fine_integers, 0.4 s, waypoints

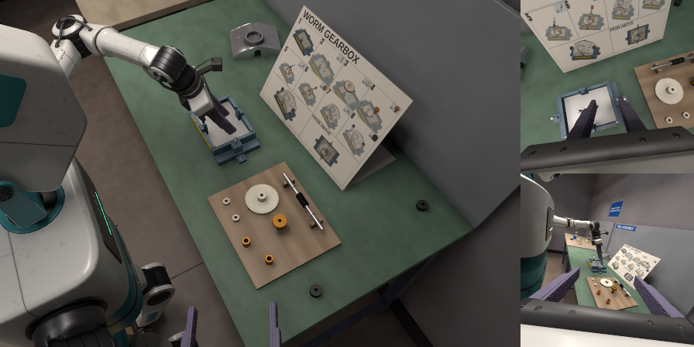R 279 -266 234, 47 87 -12, 88 -45 14, 128. L 494 221 106, 42 -6 -90, -14 -99 0, 51. Base. Camera 250 -445 936, 25 48 -84, 88 -48 -2
27936,-26551,23385,-16290,-11383,-15737,12800,49409,22095,10636,30272,-2144,6764,5065,0,0,0

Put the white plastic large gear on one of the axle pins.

27971,-26583,23383,-16295,-11382,-15736,12800,48727,7435,11166,28879,-6677,6726,5064,2,0,0
